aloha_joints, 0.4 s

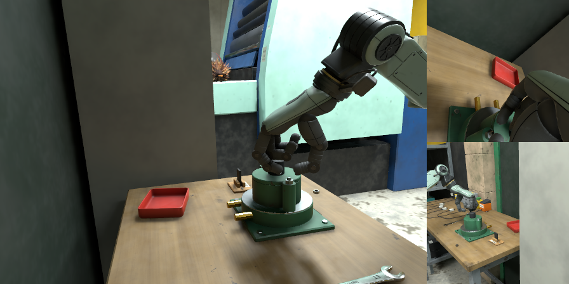R joints -24 28 85 -33 -93 45, 688 152 930, -6 -9 -99, 85 -52 0, 7, tips 22 38 129, 24 75 131, 8 52 90, -13 48 80. Torso joints 693. Camera 896 643 1110, -14 -97 -21, -99 15 -5
[-0.411, 0.482, 1.484, -0.573, -1.623, 0.791, 0.06, 0.022, 0.038, 0.129, 0.024, 0.075, 0.131, 0.008, 0.052, 0.090, -0.013, 0.048, 0.080, 0.693]

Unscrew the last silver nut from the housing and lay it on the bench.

[-0.411, 0.470, 1.448, -0.572, -1.581, 0.818, 0.02, 0.022, 0.041, 0.129, 0.025, 0.069, 0.131, 0.008, 0.052, 0.090, -0.013, 0.049, 0.080, 0.693]
